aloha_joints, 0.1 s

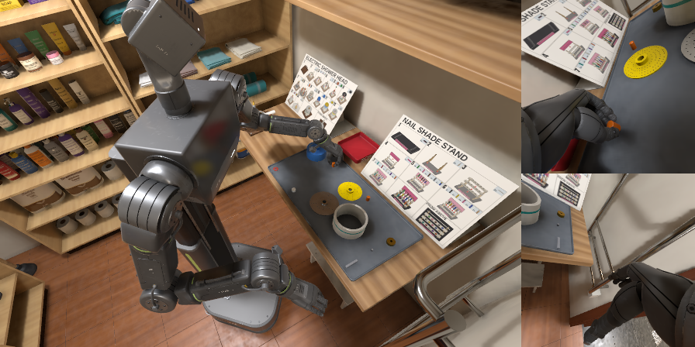R joints -17 18 -9 131 3 -75 19, 381 -199 138, 0 0 -100, 100 0 0, 81, tips 13 -10 103, 18 89 104, 3 90 105, -11 90 102, -24 88 86. L joints -14 34 10 87 47 -43 -18, 408 438 26, 1 0 -100, -100 4 -1, 9, tips 13 -29 105, 20 -50 106, 5 -51 106, -8 -34 55, -18 -33 50. Torso joints 930. Base. Camera 399 -407 925, -26 60 -75, 96 27 -11
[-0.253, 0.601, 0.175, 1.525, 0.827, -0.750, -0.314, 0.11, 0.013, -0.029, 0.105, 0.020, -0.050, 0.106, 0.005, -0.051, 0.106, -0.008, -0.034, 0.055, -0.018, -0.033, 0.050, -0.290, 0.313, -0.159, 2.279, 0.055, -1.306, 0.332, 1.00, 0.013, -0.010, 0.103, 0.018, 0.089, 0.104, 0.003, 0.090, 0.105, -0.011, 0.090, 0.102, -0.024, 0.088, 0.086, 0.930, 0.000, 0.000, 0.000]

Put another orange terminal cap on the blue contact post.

[-0.253, 0.601, 0.175, 1.525, 0.827, -0.750, -0.314, 0.00, 0.013, -0.031, 0.104, 0.020, -0.044, 0.106, 0.005, -0.050, 0.105, -0.008, -0.034, 0.054, -0.018, -0.033, 0.050, -0.291, 0.313, -0.159, 2.279, 0.055, -1.306, 0.332, 1.00, 0.013, -0.010, 0.103, 0.018, 0.089, 0.104, 0.003, 0.090, 0.105, -0.011, 0.090, 0.102, -0.024, 0.088, 0.086, 0.930, 0.000, 0.000, 0.000]
